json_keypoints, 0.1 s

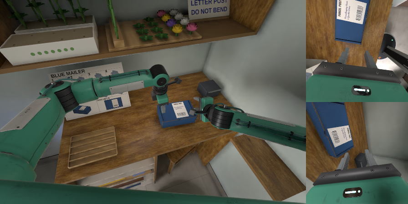R 608 -196 192, 79 22 -57, 55 15 82, 50. L 581 -14 187, 3 -11 -99, -97 -26 0, 50. Base. Camera 134 4 743, 65 4 -76, 7 -100 0
{"right": {"points": [512.9, -222.1, 260.2, 588.7, -201.0, 163.0, 627.3, -190.7, 220.7]}, "left": {"points": [578.1, -0.6, 306.4, 547.4, -23.3, 187.4, 615.1, -5.3, 187.2]}, "base": [0.0, 0.0, 0.000]}

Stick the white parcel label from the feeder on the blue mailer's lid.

{"done": true}
